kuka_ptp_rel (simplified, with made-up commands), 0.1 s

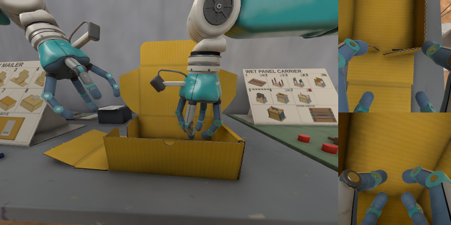R joints 95 40 -75 111 87 -86 124, 422 -62 67, 16 3 -99, 83 -55 12, 29, tips 0 -21 123, 21 0 123, 0 21 123, -21 0 123. L joints 84 73 -65 115 -62 66 -80, 419 163 134, -3 -52 -85, -74 -56 37, 86, tips 0 50 123, 49 0 123, 0 -50 123, -49 0 123. Torso joints 319. Base. Head 0 12. Camera 172 0 162, 98 0 -21, 0 -100 0

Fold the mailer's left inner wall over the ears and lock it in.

R: PTP_REL {A1 -1.23, A2 -0.51, A3 -0.98, A4 -0.12, A5 -1.68, A6 0.88, A7 0.22}
R: GRIP(29.8)
L: PTP_REL {A1 -4.59, A2 2.34, A3 1.64, A4 -2.65, A5 3.85, A6 -0.44, A7 -7.63}
L: GRIP(86.2)
